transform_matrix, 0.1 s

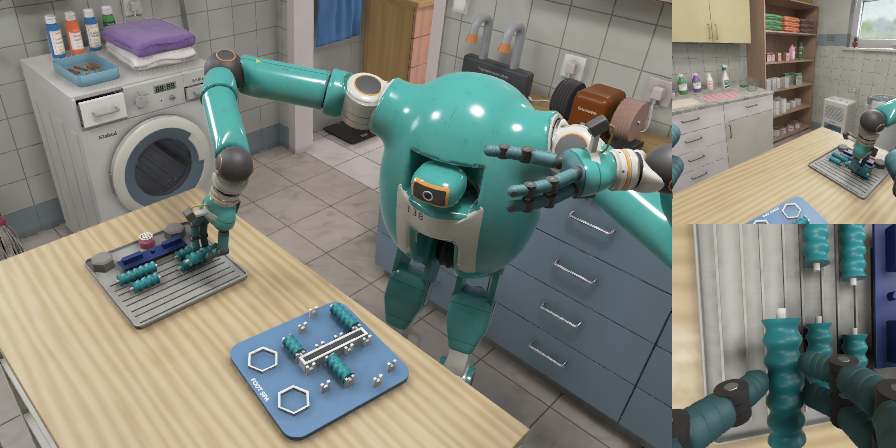R 431 -418 84, 11 -33 -94, -33 -90 28, 19, tips 0 -18 145, 12 17 146, -12 19 147. L 443 175 454, 46 -88 -7, -89 -46 -3, 126, tips 0 75 145, 12 -74 147, -12 -74 147. Base. Camera 1205 297 855, -73 -38 -56, -47 88 3
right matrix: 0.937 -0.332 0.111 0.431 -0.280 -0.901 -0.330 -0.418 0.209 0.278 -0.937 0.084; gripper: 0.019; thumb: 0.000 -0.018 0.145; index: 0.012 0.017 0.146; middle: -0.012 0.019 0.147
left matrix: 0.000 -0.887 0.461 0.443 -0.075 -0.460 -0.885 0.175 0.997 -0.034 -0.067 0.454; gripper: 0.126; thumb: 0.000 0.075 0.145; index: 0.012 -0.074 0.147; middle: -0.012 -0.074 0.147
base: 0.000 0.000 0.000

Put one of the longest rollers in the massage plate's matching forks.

right matrix: 0.959 -0.238 0.152 0.435 -0.178 -0.928 -0.327 -0.388 0.219 0.287 -0.933 0.099; gripper: 0.004; thumb: 0.000 -0.003 0.139; index: 0.012 0.006 0.142; middle: -0.012 0.006 0.142
left matrix: 0.001 -0.887 0.461 0.443 -0.075 -0.460 -0.885 0.175 0.997 -0.034 -0.067 0.453
